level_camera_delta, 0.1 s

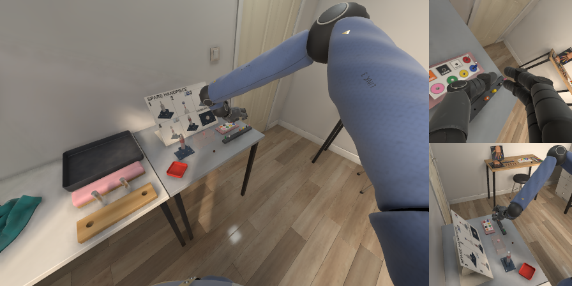R 161 485 804, 51 56 65, 81 -56 -16, 12, tips 0 -18 177, 15 16 178, -15 17 178. Base. Camera 597, 0 66 75, 100 0 0

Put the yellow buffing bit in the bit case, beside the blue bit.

R514518487501516502499t500500500i500500500m500500500 B500500500
